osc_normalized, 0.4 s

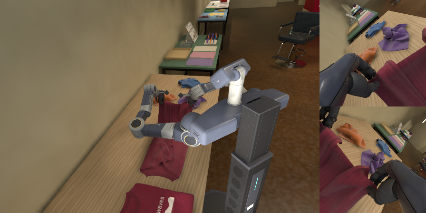R 452 -36 1015, 15 -7 -99, 90 -39 17, 3, tips 17 41 122, 21 59 125, 4 59 125, -13 54 122, -27 56 109. L 604 116 1015, 11 -12 -99, -67 72 -16, 3, tips 16 -38 124, 21 -56 126, 4 -56 125, -12 -49 122, -28 -50 110. Base. Camera -561 671 1801, 77 -35 -54, -46 -88 -9

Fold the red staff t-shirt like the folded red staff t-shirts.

[-0.007, 0.011, 0.004, 0.000, 0.000, 0.000, 1.00, 0.000, 0.000, 0.000, 0.000, 0.000, 0.000, 0.000, 0.000, 0.000, 0.000, 0.000, 0.000, 0.000, 0.000, 0.000, -0.008, 0.012, 0.003, -0.007, -0.009, -0.001, 1.00, 0.000, 0.000, 0.000, 0.000, 0.000, 0.000, 0.000, 0.000, 0.000, 0.000, 0.000, 0.000, 0.000, 0.000, 0.000, -0.381, 0.389, -0.002]
